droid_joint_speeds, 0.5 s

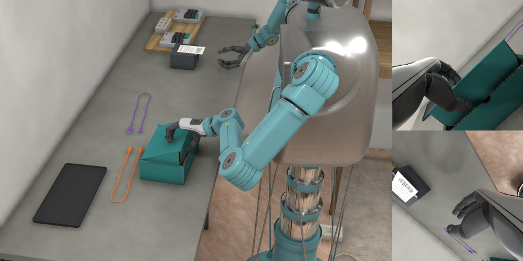R joints 49 94 -114 79 -120 -37 28, 323 -637 942, 100 9 0, 0 0 -100, 26, tips 15 26 124, 21 67 125, 4 67 125. L joints 42 25 -87 113 -21 -73 81, 426 6 928, 41 -11 -90, -87 24 -43, 51, tips 15 -13 125, 21 -79 125, 4 -79 125. Torso joints 405. Base. Camera 235 1611 2026, 7 -84 -54, -100 -9 1

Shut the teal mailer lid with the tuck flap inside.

[0.00, 0.00, 0.00, 0.00, 0.00, 0.00, 0.00, 0.73, 0.000, 0.000, 0.000, 0.000, 0.000, 0.000, 0.000, 0.000, 0.000, 0.14, -0.05, 0.15, 0.02, 0.72, -0.16, -0.30, 0.43, 0.000, 0.017, 0.001, 0.000, -0.011, 0.001, 0.000, -0.007, 0.001, 0.000, 0.000, 0.000, 0.000]
